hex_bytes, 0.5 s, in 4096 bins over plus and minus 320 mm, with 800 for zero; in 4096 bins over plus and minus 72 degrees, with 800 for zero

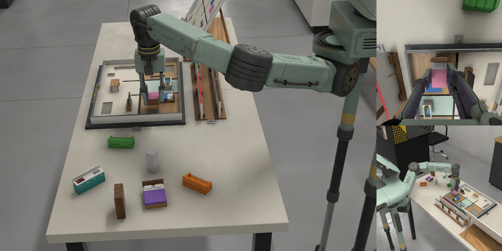R -129 769 1294, 1 100 0, -100 1 -1, 32. Camera 838, -2 56 83, 100 3 0

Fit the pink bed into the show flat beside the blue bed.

7F28128657FE8007E8C4F
